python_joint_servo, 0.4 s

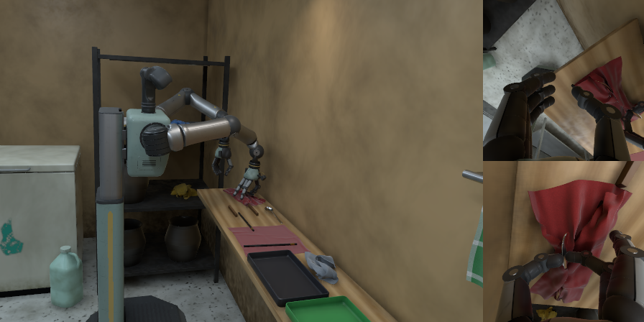R joints 102 -12 -126 55 -66 36 -45, 585 57 27, -9 0 -100, -90 -43 8, 1, tips 0 -9 126, 23 78 145, 0 10 131, -23 89 140. L joints 124 45 -128 115 -68 15 -63, 483 255 95, 0 -1 -100, 78 -63 1, 26, tips 0 22 145, 23 -21 147, 0 -21 147, -23 -21 146. Torso joints 708. Base. Camera -91 -1903 691, 29 93 -23, 96 -29 6
right.servo_j([1.785, -0.217, -2.197, 0.967, -1.145, 0.627, -0.786])
right.gripper.move(0.001)
right.move_thumb(0.000, -0.009, 0.126)
right.move_index(0.023, 0.078, 0.145)
right.move_middle(0.000, 0.010, 0.131)
right.move_ring(-0.023, 0.089, 0.140)
left.servo_j([2.158, 0.780, -2.232, 2.014, -1.187, 0.270, -1.099])
left.gripper.move(0.026)
left.move_thumb(0.000, 0.022, 0.145)
left.move_index(0.023, -0.021, 0.147)
left.move_middle(0.000, -0.021, 0.147)
left.move_ring(-0.023, -0.021, 0.146)
torso.move(0.708)
base.move(0.000, 0.000, 0.000)

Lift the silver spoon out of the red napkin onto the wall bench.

right.servo_j([1.793, -0.203, -2.177, 1.000, -1.152, 0.610, -0.765])
right.gripper.move(0.000)
right.move_thumb(0.000, -0.007, 0.125)
right.move_index(0.023, 0.077, 0.145)
right.move_middle(0.000, 0.001, 0.125)
right.move_ring(-0.023, 0.090, 0.139)
left.servo_j([2.160, 0.781, -2.233, 2.017, -1.184, 0.263, -1.131])
